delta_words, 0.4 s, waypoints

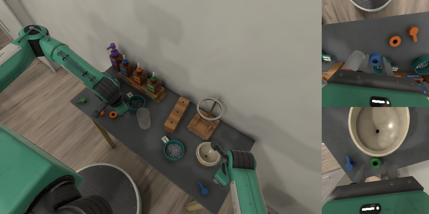R 243 791 142, 0 100 0, 73 0 68, 54. L -169 752 413, 14 99 10, -60 0 80, 38. Base. Camera 1617, 0 86 51, 100 0 0

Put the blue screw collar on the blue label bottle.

R right 0 L left 4 up 46 away 81 ccw 34 close 4 B500500500
